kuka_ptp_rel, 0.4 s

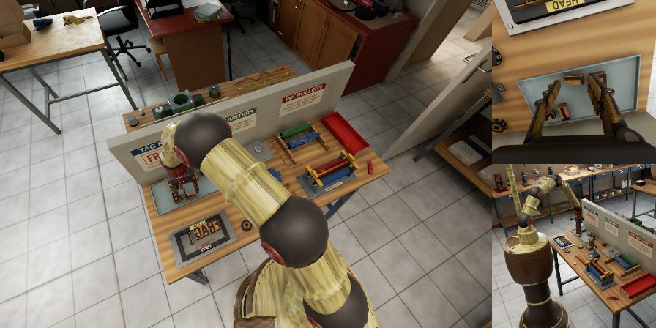R joints -41 41 27 79 0 32 29, 507 414 60, -1 0 -100, -20 98 0, 60. Torso joints 383. Base. Camera 48 192 1000, 53 -5 -85, -9 -100 0

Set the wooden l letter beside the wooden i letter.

PTP_REL {A1 -0.02, A2 1.76, A3 0.32, A4 -1.06, A5 0.01, A6 -0.89, A7 1.62}
GRIP(44.4)
